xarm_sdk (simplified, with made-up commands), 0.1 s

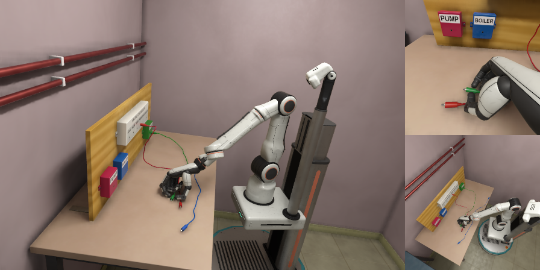R 548 148 -2, 22 47 -85, 90 -43 -1, 5, tips 25 47 155, 25 86 156, 9 62 105, -14 57 94, -30 55 84. Base. Camera 655 1225 757, -18 -91 -37, -98 15 12
arm.set_servo_cartesian([548.4, 147.7, -1.6, -179.3, -31.3, 64.0])
arm.set_gripper_position(34)
arm.move_thumb(24.9, 47.2, 154.6)
arm.move_index(25.2, 86.1, 156.3)
arm.move_middle(9.2, 61.6, 105.3)
arm.move_ring(-14.0, 56.8, 93.7)
arm.move_little(-30.5, 55.3, 84.4)
base.move(0.0, 0.0, 0.0)

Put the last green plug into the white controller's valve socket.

arm.set_servo_cartesian([548.1, 147.3, -2.8, -179.4, -31.3, 63.9])
arm.set_gripper_position(5)
arm.move_thumb(24.5, 49.7, 154.6)
arm.move_index(25.2, 81.4, 156.3)
arm.move_middle(9.1, 61.6, 105.6)
arm.move_ring(-14.1, 57.3, 93.6)
arm.move_little(-29.8, 55.7, 84.3)
base.move(-0.1, 0.0, 0.0)
